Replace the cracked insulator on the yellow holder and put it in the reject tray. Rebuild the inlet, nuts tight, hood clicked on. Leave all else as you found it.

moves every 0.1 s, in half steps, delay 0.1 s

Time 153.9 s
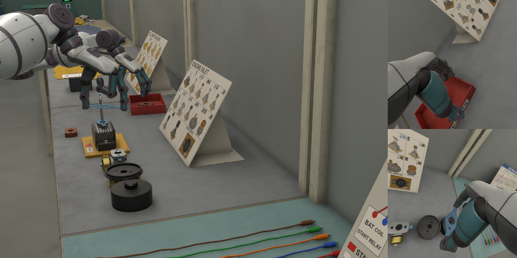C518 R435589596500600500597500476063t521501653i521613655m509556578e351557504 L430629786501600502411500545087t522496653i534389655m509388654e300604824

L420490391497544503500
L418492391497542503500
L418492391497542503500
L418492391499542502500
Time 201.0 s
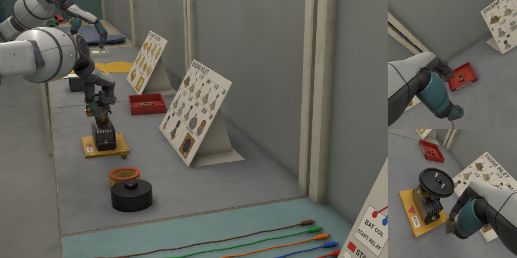C518 R421609656500600501559499581004t522541653i524574655m509555579e378546522 L389576785499600501403500475080t521492653i534392655m509392654e278576834

R492420548500486500500
R488448567500486500500
R485470593498486501500e561446575
R480478613500486500500e570446594
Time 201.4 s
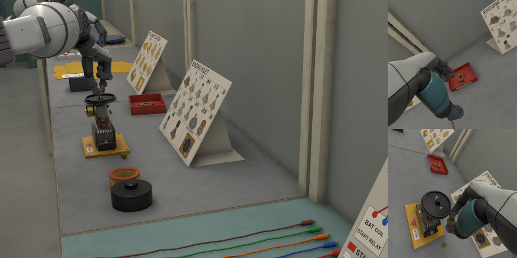C518 R419594667500600501550499587004t522541653i524574655m509555579e383537529 L389576785499600501403500475080t521492653i534392655m509392654e278575834

R478488607500486500500e563456591
R482502583501488502500e548474574
R490516550e530490544
R497528521504496499500e515506519
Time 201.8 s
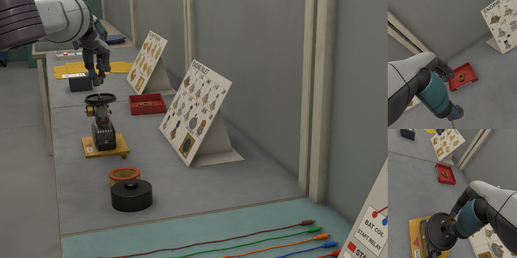C518 R414592687499600499542501591004t522541653i524574655m509555579e396527547 L389577785499600501403499475080t521492653i534392655m509392654e278575834

R499524502e505512503
R499510498502500499500
hold
hold
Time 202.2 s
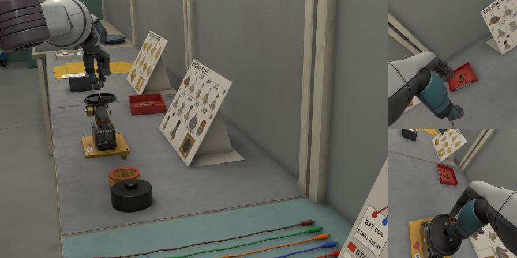C518 R414596689500600501541499591004t522541653i524574655m509555579e398528550 L389576785499600501403500475080t521492653i534392655m509392654e278575834

hold
hold
R499512498
R499522498
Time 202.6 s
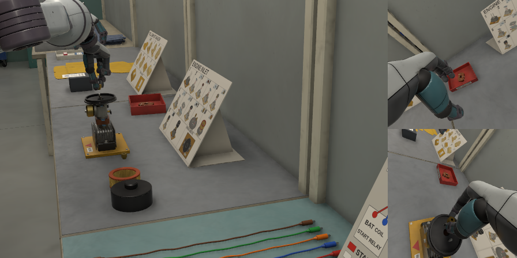C518 R414596689500600501541499591004t522541653i524574655m509555579e398528550 L389576785499600501403500475080t521492653i534392655m509392654e278575834

R499526498
R500522500
hold
R500504500
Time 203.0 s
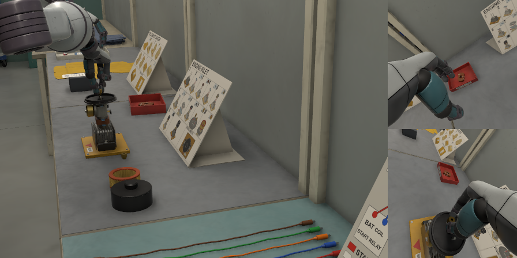C518 R414601689500600501541499591004t522541653i524574655m509555579e399531549 L389577785499600501403499475080t521492653i534392655m509392654e278575834

hold
hold
R500506500
R500510500500504500500
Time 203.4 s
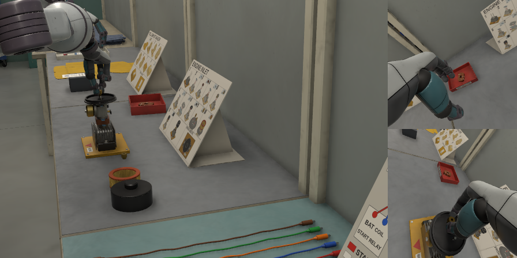C518 R414601689500600501541499591004t522541653i524574655m509555579e399531550 L389576785499600501403500475080t521492653i534392655m509392654e278575834

R500510500500530500500e510520506
R498504499500556500500e517524516
R498502499500570500500t503513497m500501500
R498502501498578499500
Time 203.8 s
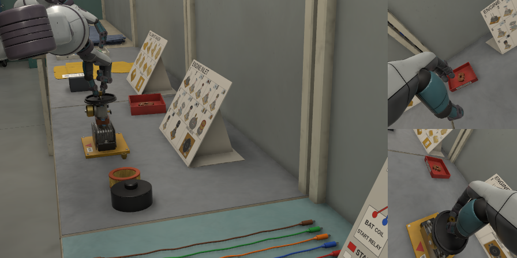C518 R414602689499600502564499577004t521541653i524575655m509555579e401534551 L389576785499600501403499475080t521492653i534392655m509392654e278575834

R498502501498586499500
R498502501498590499500e537464596
R497502503498598499500
R497502503496608499500e540458640
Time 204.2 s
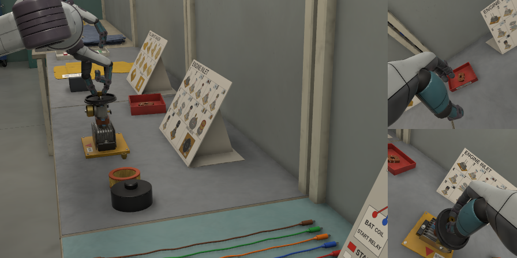C518 R414602688499600502597500526004t522541653i524574655m509556578e407530564 L389576785499600501403499475080t521492653i534392655m509392654e278575834

R499502502496614499500e534462646
R499500504496616499500e522462643
R499500504494620500500e516470632
R499500504494622500500
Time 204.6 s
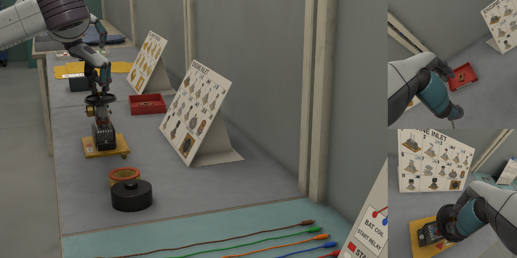C518 R413602689500600503585501447004t521541653i524574655m509556578e414523590 L389576785499600501403499475080t521492653i534392655m509392654e278575834

R499500504496624499500e511504590
R501500504496624501500
R501500504496624501500e507512542
R503500503498624501500
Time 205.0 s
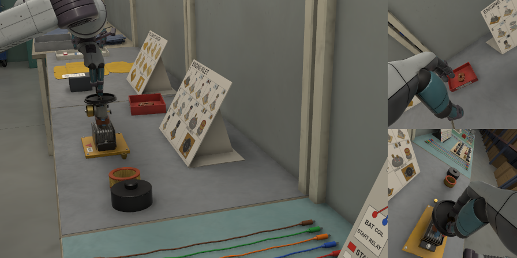C518 R413602689501600501511501401004t521541653i524575655m509556579e416523608 L389576785499600501403499475080t521492653i534392655m509392654e278575834

R503500503499624502500e502508493
R504502501501624502500
R504500501501624502500
R504500501501624502500t505512496e496508429
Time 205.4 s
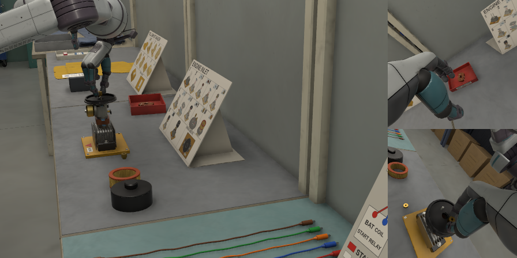C518 R413602689502600499430500429004t521542653i524575655m509556579e417524607 L389576785499600501403500475080t521492653i534392655m509392654e278575834

R506502498502626501500
R504502499502626501500e481500395
R503502497504624501500
R503500495504624501500e460486378
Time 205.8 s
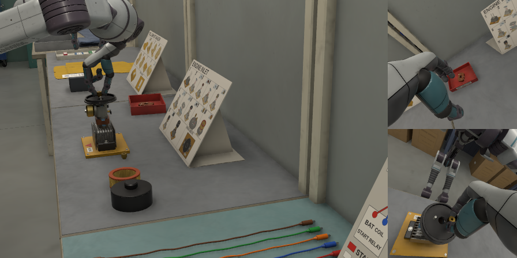C518 R414602689500600497401501511004t523541653i524575655m509556579e415525590 L389577785499600501403500475080t521492653i534392655m509392654e278575834

R503500495504624501500
R503500495504622499500e439456394
R501500496506610498500t501506499i501493498
R499500496506590498500t500499500i500499500
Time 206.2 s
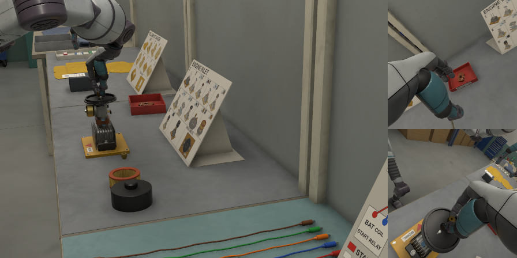C518 R414602689499600498445501583004t523542653i524575655m509556579e405519569 L389577785499600501403500475080t521492653i534392655m509392654e278575834

R499500496504578499500i500501500e442416476
R499500498502568499500t501499500
R500498500501542498500
Rt500498500i500500499
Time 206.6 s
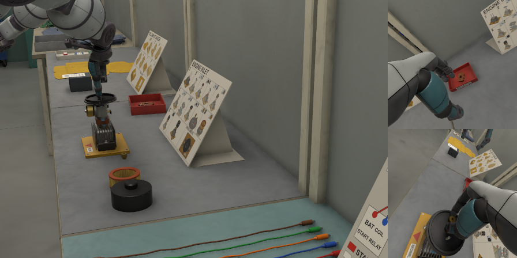C518 R414603689498600500495500600007t523540653i524577655m509556579e394502563 L389576785499600501403500475080t521492653i534392655m509392654e278575834

Rt500497500i499503500
R503500497502500499500t500497500
R501500498m500500501
Ri500501500m500498505
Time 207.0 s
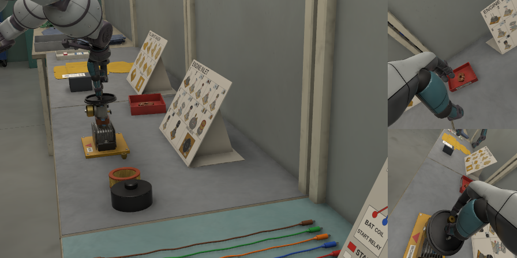C518 R414602688499600500497499600011t522537653i523580655m509556579e392498564 L389577785499600501403499475080t521492653i534392655m509392654e278575834

Rt499500500m500496507
Rm500499506
R499500502t499500500m500500504
Rm500500503
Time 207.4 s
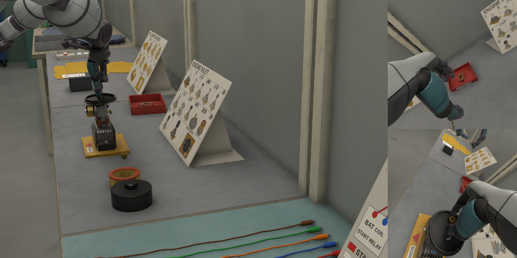C518 R414602689499600501497499600011t522536653i523581655m509553586e391498564 L389576785499600501403500475080t521492653i534392655m509392654e278575834

Rm500500503
Rm500500503
Rm500500503
Rm500500503
R501498502500480500500
R501492502500452500500m500501502
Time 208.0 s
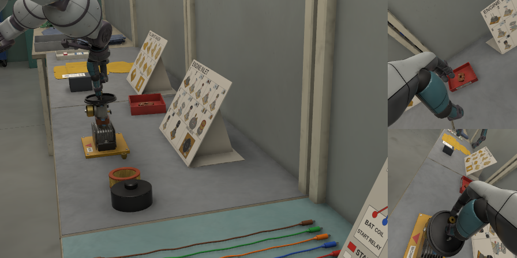C518 R414602689499600501497499600010t521536653i523580655m509553591e391498564 L389576785499600501403500475080t521492653i534392655m509392654e278575834

R504490499500432500500
R504486499501420502500
R502482501499402502500e557564551
R501482504499388502500
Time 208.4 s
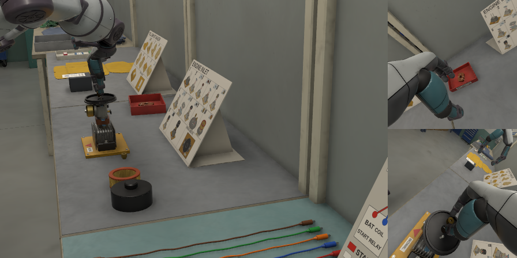C518 R414600689500600500455500589011t521536653i523580655m509554592e401515562 L389576785499600501403500475080t521492653i534392655m509392654e278575834

R500488506499380502500
R500498506496376501500e549522619
R499500504496376501500
R499500504496376501500
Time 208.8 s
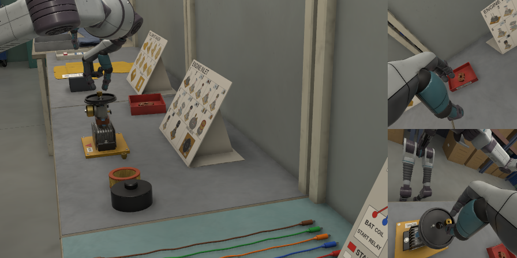C518 R414597689500600501403500526011t521536653i523580655m509554592e412524581 L389577785499600501403499475080t521492653i534392655m509392654e278575834

R499500502496376499500e520500610
R497500503496374499500
R497498503496376499500e504488580
R498500501496378499500
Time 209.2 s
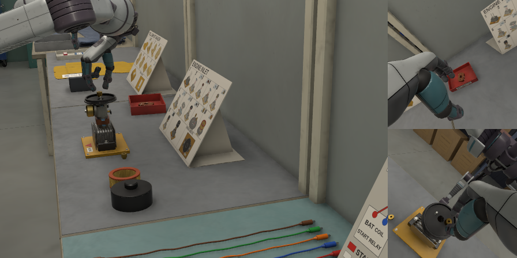C518 R414597689500600501420500440011t521536653i523580655m509554592e417525602 L389576785499600501403499475080t521492653i534392655m509392654e278575834

R498498501497382497500e492470539
R498500499499384496500e483452523
R498498499499382496500e484458496
R498498499499378498500e491480471
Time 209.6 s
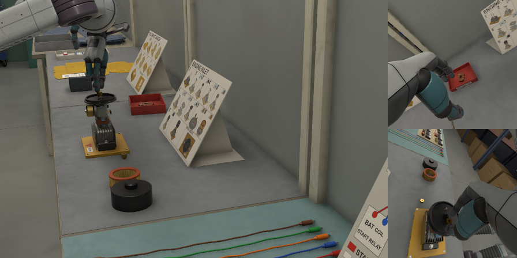C518 R413598690500600500493500400011t521536653i523580655m509554592e415520609 L389577785499600501403499475080t521492653i534392655m509392654e278575834

R499498498499376498500e491488449
R499500496499376498500
R499500496501376498500e486502398
R499500498502376499500
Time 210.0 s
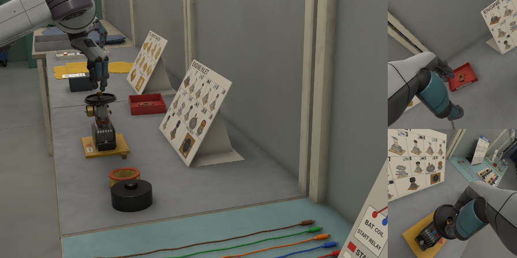C518 R413598689500600499573500431011t521536653i523580655m509554592e414517600 L389577785499600501403500475080t521492653i534392655m509392654e278575834

R499498498504384499500
R499500496504392499500
R501504498504396501500
R501512498504400501500
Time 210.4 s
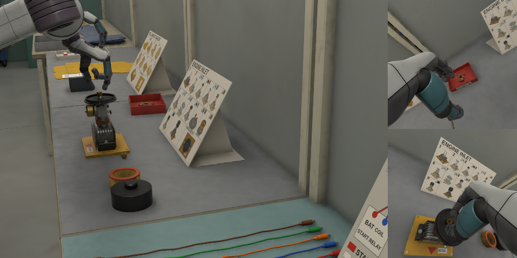C518 R413598689500600499600500508011t521536653i523580655m509554592e410523575 L389576785499600501403500475080t521492653i534392655m509392654e277575834

R501516498504404501500t500501501i500497500e464556394
R502516499504414501500t500504501i500494500e466536418
R502514501504422501500t500505500e472524439
R502514501505426503500t500503499i500497499
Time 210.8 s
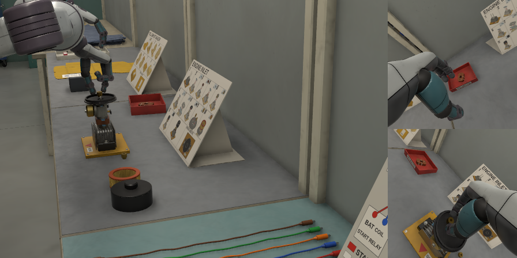C518 R413600689500600499572500569009t521537654i523578655m509554592e403532555 L389576785499600501403500475080t521492653i534392655m509392654e278575834

R502510499505446503500t500502499i501497499
R504504499504474501500t500502500
Ri500497499
Rt501507498i501492498m500500498
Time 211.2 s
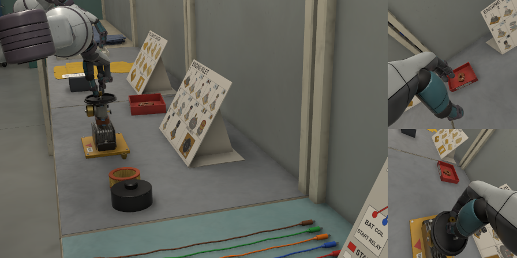C518 R414602689500600501541499591005t522540653i524576655m509554593e401536549 L389577785499600501403500475080t521492653i534392655m509392654e278575834

Rt501512496i502487496m500499496
R498502501499518502500t501514496i502486496e505504503
R498502499498548501500t501514496m500500496
R498500499500568500500m500500496
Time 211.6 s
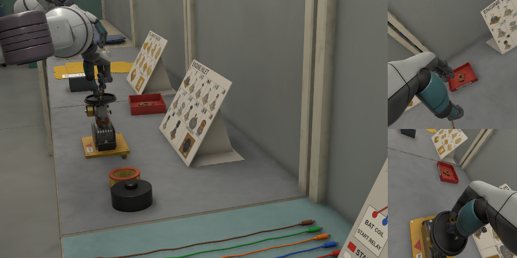C518 R414602689499600501545499589003t521541653i524575655m509553589e401537549 L389577785499600501403500475080t521492653i534392655m509392654e278575834

R498500501499578498500m500500496
R498500501498584499500m500500496e532466574
R498500501498590499500t503511497i502487496m500500496
R498500501498598499500m500500496e539456612
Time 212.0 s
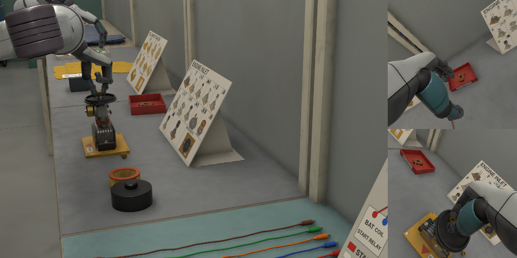C518 R414602689499600501584500554002t520542653i524575655m509554584e406533558 L389576785499600501403499475080t521492653i534392655m509392654e278575834

R498500501498606499500t503510497i502488496m500500497
R497500503495612497500m500501497e537460643
R497500503495616497500i502489497e528464641
R497498503496618499500t502512497i502486496m500502499e510450636
